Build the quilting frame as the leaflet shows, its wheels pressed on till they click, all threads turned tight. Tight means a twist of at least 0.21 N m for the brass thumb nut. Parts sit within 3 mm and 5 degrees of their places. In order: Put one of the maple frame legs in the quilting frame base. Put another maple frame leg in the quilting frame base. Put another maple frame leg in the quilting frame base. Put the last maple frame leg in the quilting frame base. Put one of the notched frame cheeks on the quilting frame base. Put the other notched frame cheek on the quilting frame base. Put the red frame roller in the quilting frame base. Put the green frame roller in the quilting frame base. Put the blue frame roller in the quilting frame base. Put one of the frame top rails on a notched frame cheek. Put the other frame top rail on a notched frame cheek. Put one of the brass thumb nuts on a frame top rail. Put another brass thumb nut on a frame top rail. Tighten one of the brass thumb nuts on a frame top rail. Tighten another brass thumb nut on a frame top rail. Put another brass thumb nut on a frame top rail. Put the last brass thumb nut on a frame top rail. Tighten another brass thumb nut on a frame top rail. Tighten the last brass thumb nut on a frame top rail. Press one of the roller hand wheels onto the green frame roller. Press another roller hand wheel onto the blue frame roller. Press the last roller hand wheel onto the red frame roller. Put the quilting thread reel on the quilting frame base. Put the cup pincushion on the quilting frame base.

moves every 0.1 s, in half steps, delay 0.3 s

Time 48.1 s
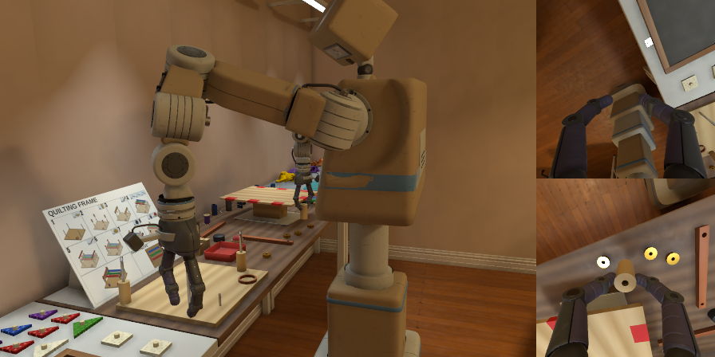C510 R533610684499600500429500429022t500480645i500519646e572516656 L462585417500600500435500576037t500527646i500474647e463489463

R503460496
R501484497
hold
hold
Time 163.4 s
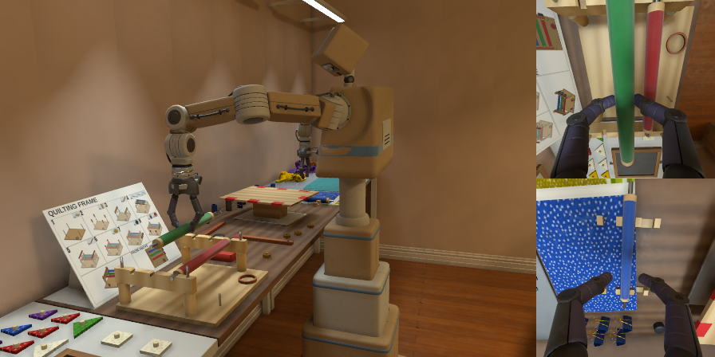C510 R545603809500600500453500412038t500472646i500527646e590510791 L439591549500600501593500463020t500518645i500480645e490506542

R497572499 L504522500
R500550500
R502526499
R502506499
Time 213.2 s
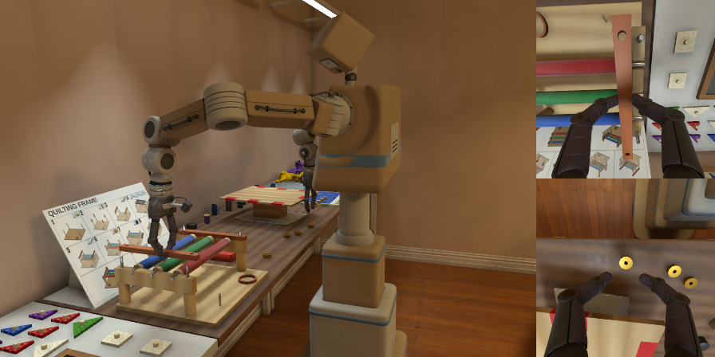C510 R541619695501600500458500409039t500472646i500528647e565521733 L430597517498600501462500407013t500514645i500485646e477506495

R502504499500502500500
R503498501
hold
L502498499
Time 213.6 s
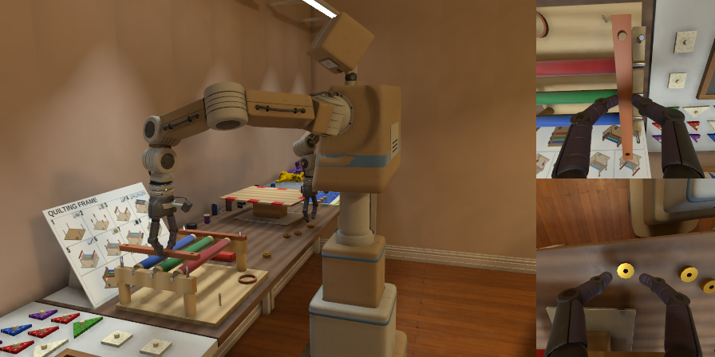C510 R541628695500600500449500414039t500472646i500528647e565527733 L430596517498600501462500407013t500514645i500485646e477506495

L497500488
L492502475
L492502470502500499500
L494502478
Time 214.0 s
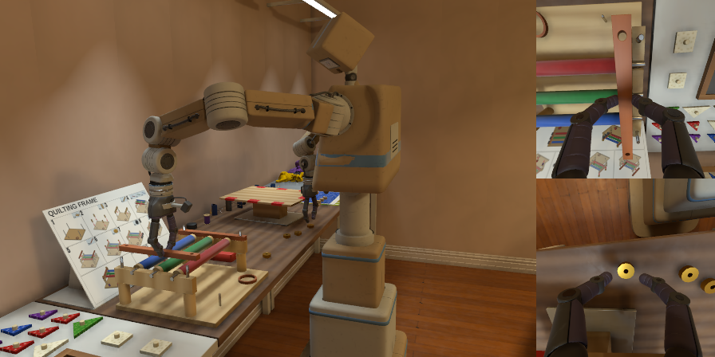C510 R541628695500600500449500414039t500472646i500528647e565527733 L430597517498600501462500407013t500514645i500485646e477506496

L497504488
L501508497
L503510501
L504508503
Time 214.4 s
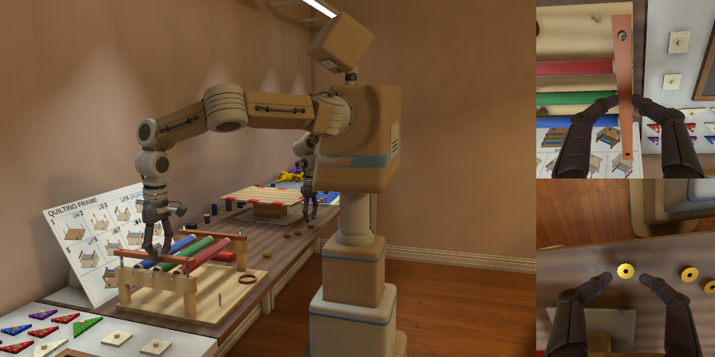C510 R541628695500600500449500414039t500472646i500528647e565527733 L428598512498600502462501407013t500514645i500485646e477507495

hold
L504498500
hold
hold
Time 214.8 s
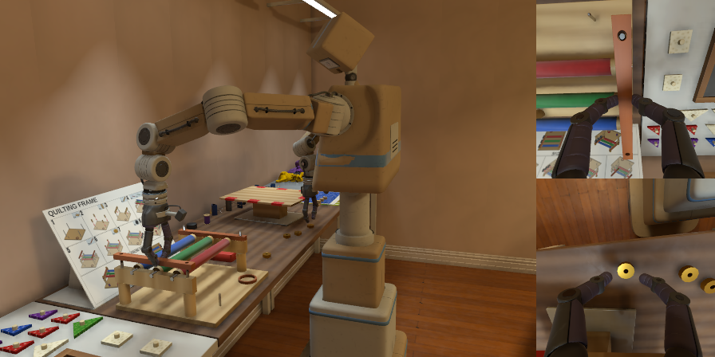C510 R541628695500600500449500414039t500472646i500528647e565527733 L428600512498600502462501407013t500514645i500485646e477508496

L503502501502500499500
L502506499505500497500
L502508499
L502506499
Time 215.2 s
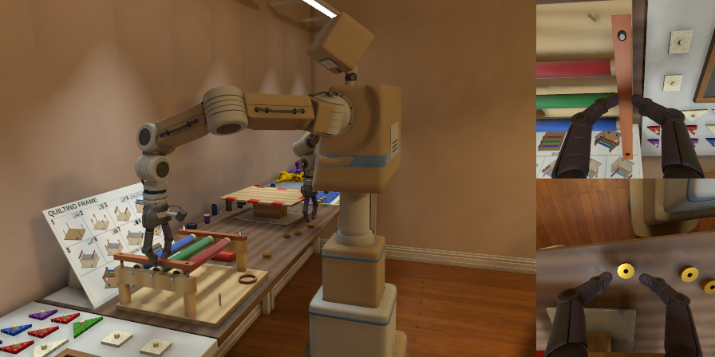C510 R541628695500600500449500414039t500472646i500528647e565527733 L428601512498600502462501407013t500514645i500485646e477508496

L503506501
L503506501498500501500
hold
hold
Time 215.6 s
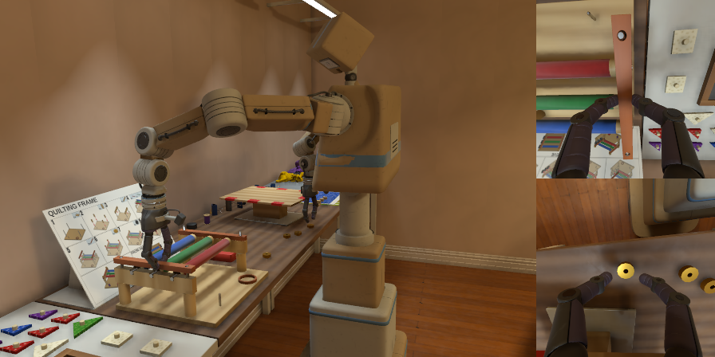C510 R541628695500600500449500414039t500472646i500528647e565527733 L428603511500600504462504407013t500514645i500485646e476509496

hold
L503500501499500503500
L503504501497500504500
L504508500
L504508500
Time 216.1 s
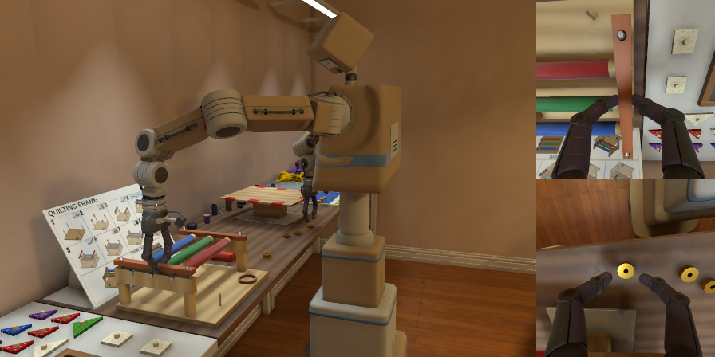C510 R541628695500600500449500414039t500472646i500528647e565527733 L428604511499600504462503407013t500514645i500485646e476510497

hold
L503500501
hold
hold
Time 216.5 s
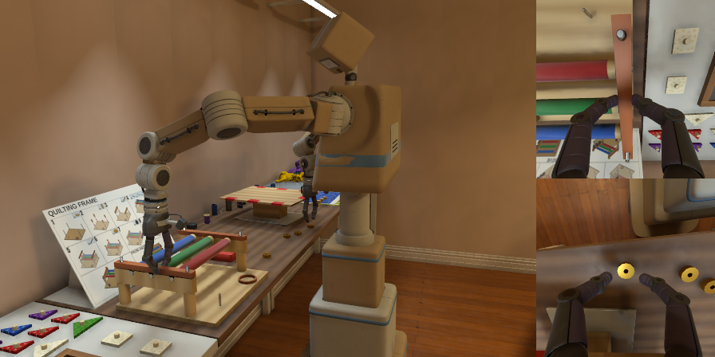C510 R541628695500600500449500414039t500472646i500528647e565527733 L428606511498600502462501407013t500514645i500485646e476511496

Lt500480491i500535480
Lt500493497i500513495
Lt500501500i500499500
Lt500503500i500497500
Lt500503500i500496500
Li500498500
hold
Lt500502500i500499500
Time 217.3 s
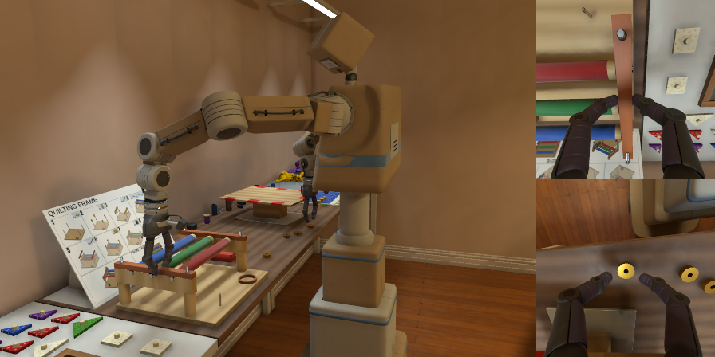C510 R541628695500600500449500414039t500472646i500528647e565527733 L428606512498600502462501407017t500517645i500483646e476511496

Li500498500
Lt500502501
Lt500502501
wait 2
L504474505t500507500i500493501
L510454511500502500500
L529452537499514498500
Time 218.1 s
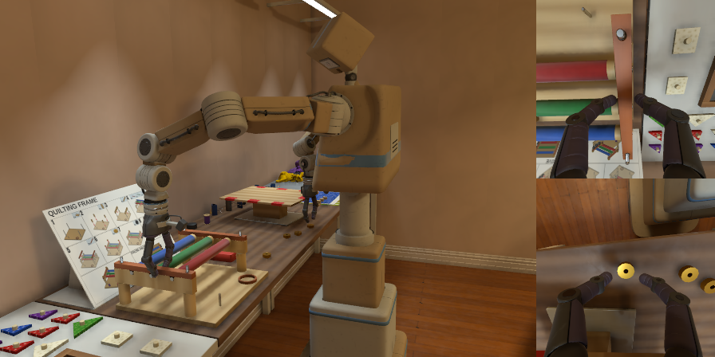C510 R541628695500600500449500414039t500472646i500528647e565527733 L428606511498600502462501407026t500522646i500479646e476511496

L550460567497528499500i500497500
L564474591498538501500
L571484601499540498500
L575490608499542498500
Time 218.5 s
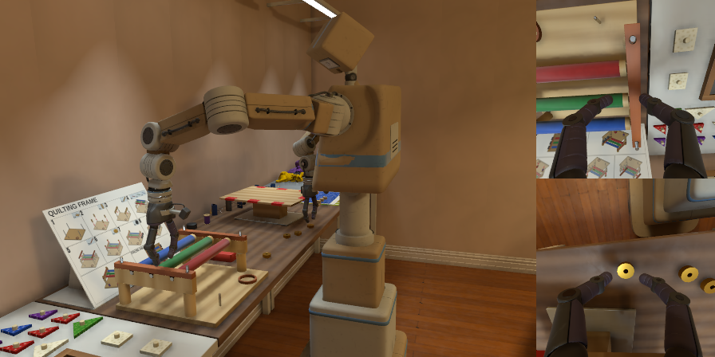C510 R541628695500600500449500414039t500472646i500528647e565527733 L431599517498600502456501410038t500528646i500473647e478508495

L574492607499542498500
L574492607501544497500
L576492607501544497500
L576492606501542497500
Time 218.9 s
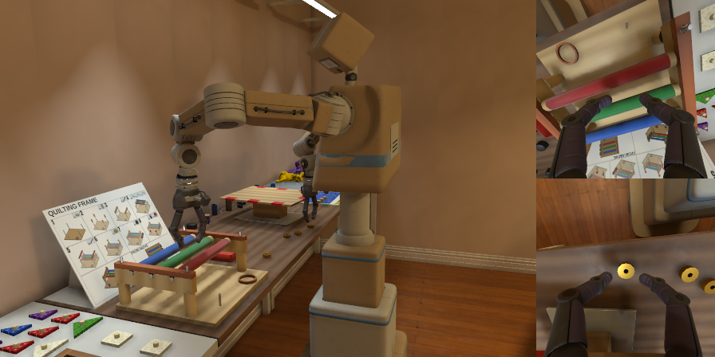C510 R541628695500600500449500414039t500472646i500528647e565527733 L445596538498600501432499427040t500529646i500472647e476506497

L576492607499544498500e467486593
L575496608499544498500e471486605
L574502607501544497500e479494612
L574520602501542497500
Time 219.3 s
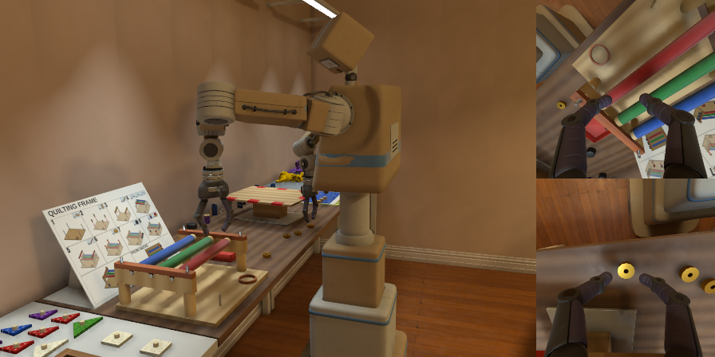C510 R541628695500600500449500414039t500472646i500528647e565527733 L460595560499600501413500451040t500529646i500472647e470504509

L568542594500538500500
L562564588500534500500
L557576581502532499500
L554582574502532499500
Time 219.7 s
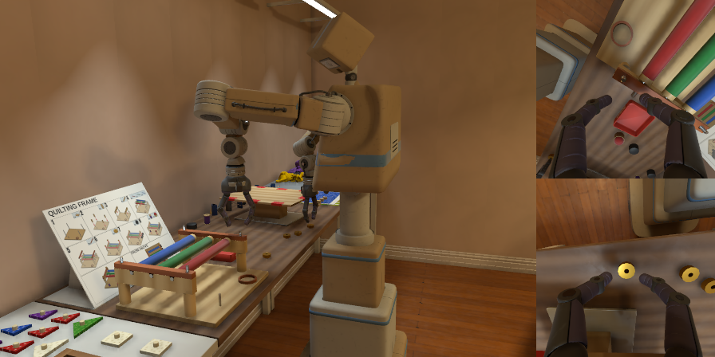C510 R541628695500600500449500414039t500472646i500528647e565527733 L475598582500600500402500480040t500529646i500472647e465503532

L552584570503530501500
L547576564501526502500
L540566556501524502500e537548571
L525546539503516501500e528530549
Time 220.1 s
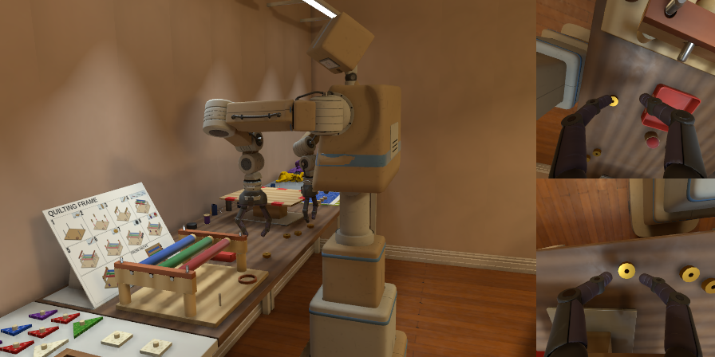C510 R541628695500600500449500414039t500472646i500528647e565527733 L487614599501600499400501504040t500529646i500472647e467515555

L516530523503510501500
L509512509
L504502503500502500500
L501498497
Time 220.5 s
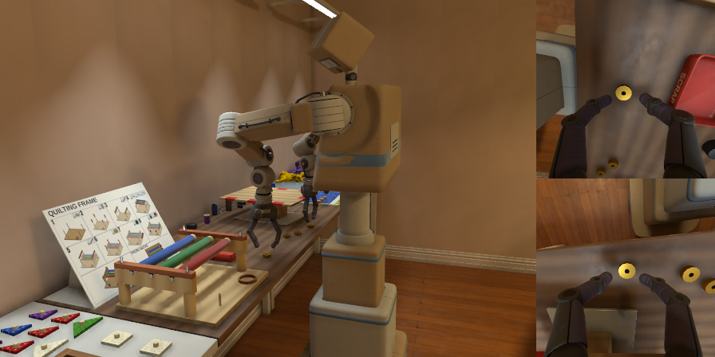C510 R541628695500600500449500414039t500472646i500528647e565527733 L494627610500600499402500518040t500529646i500472647e474525571

hold
hold
hold
L500498496
L499498494
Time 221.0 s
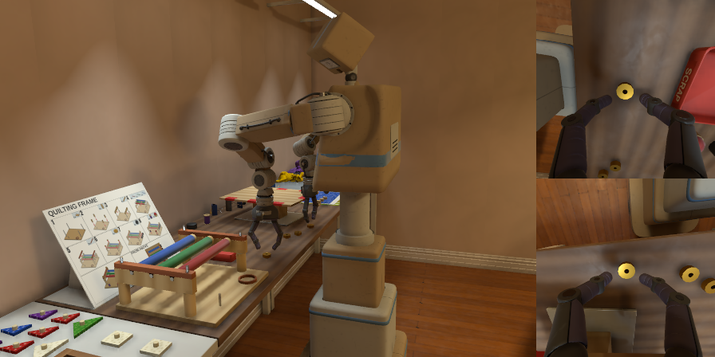C510 R541628695500600500449500414039t500472646i500528647e565527733 L494628611500600499402500520040t500529646i500472647e475526572

hold
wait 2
R501512497500508500500
R499524498500516500500e493512495
R501530497
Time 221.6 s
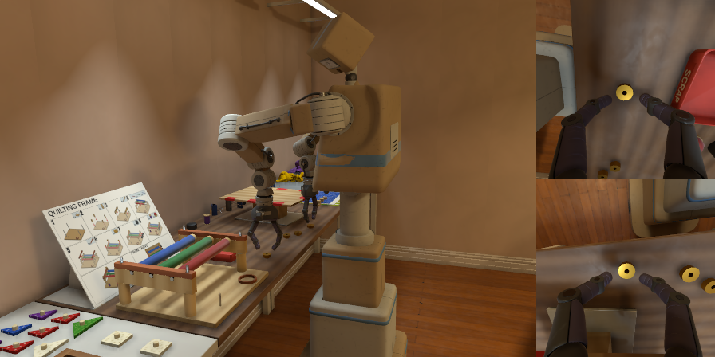C510 R541628695500600500449500414039t500472646i500528647e565527733 L494628611500600499402500520040t500529646i500472647e475526572

R501528497501504502500
R503516496
R501502497
hold
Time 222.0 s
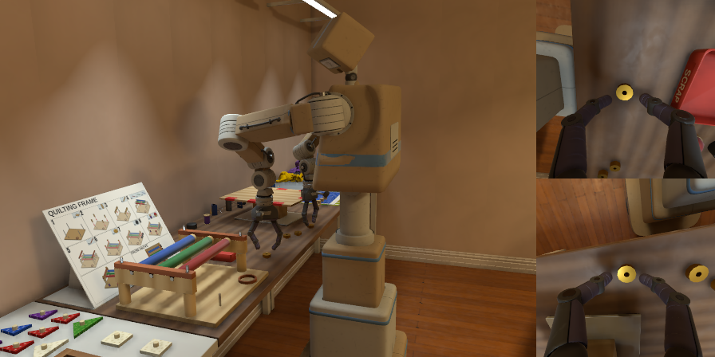C510 R541632695500600500443500418039t500472646i500528647e564529732 L494628611500600499402500520040t500529646i500472647e475526572

hold
hold
hold
R500498496
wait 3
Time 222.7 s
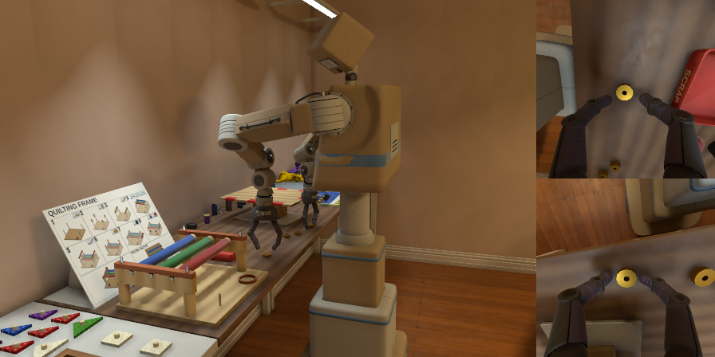C510 R541635695500600500443500418039t500472646i500528647e564531731 L494628611500600499402500520040t500529646i500472647e475526572

R501496497
R501494497t500499499
hold
hold
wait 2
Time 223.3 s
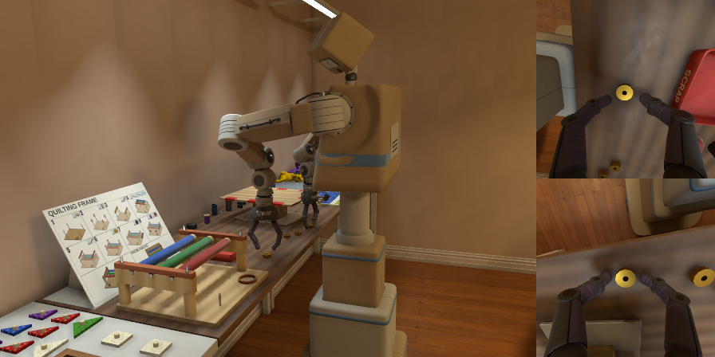C510 R540635695500600500443500418039t500472646i500528647e564531731 L494628611500600499402500520040t500529646i500472647e475526572

Rt500504500i500495500
hold
Ri500495500
Rt500504500i500495500
Rt500504500i500495500
Ri500495500
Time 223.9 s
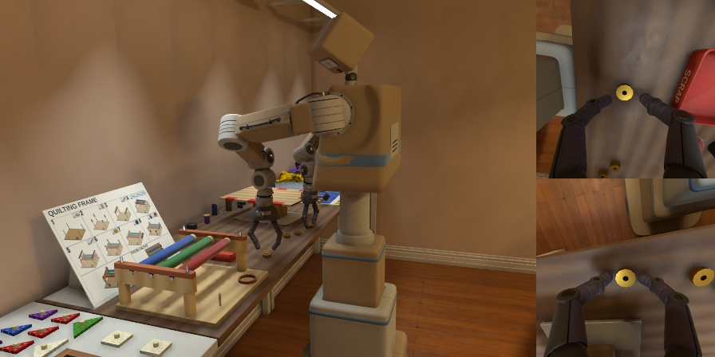C510 R540635695500600500443500418034t500474646i500525647e564531731 L494628611500600499402500520040t500529646i500472647e475526572

Rt500499501i500499500
Rt500507498i500488496
Rt500516494i500477490
Rt500522491i500470485
